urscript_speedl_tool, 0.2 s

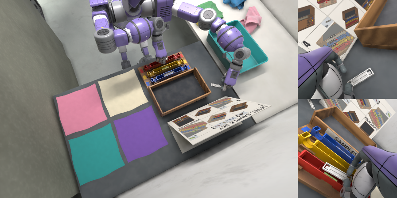R 99 863 551, -9 99 -7, 39 -2 -92, 6, tips 18 32 107, 18 60 109, 6 45 64, -10 42 58. L 504 908 404, 0 100 -1, 19 1 98, 17, tips 17 -25 106, 17 -69 108, 6 -44 74, -10 -40 66. Base. Camera 933, 4 95 32, 100 -4 0

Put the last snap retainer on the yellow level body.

speedl(in_tool([0.002, 0.001, 0.003, 0.00, 0.00, 0.00]), a=5) # right
rq_move(255) # right
set_thumb([0.000, 0.000, 0.000]) # right
set_index([0.000, 0.000, 0.000]) # right
set_middle([0.000, 0.000, 0.000]) # right
set_ring([0.000, 0.000, 0.000]) # right
speedl(in_tool([-0.003, 0.000, 0.006, 0.00, 0.00, 0.00]), a=5) # left
rq_move(210) # left
set_thumb([0.000, 0.000, 0.000]) # left
set_index([0.000, 0.000, 0.000]) # left
set_middle([0.000, 0.000, 0.000]) # left
set_ring([0.000, 0.000, 0.000]) # left
set_base([0.000, 0.000, 0.00])
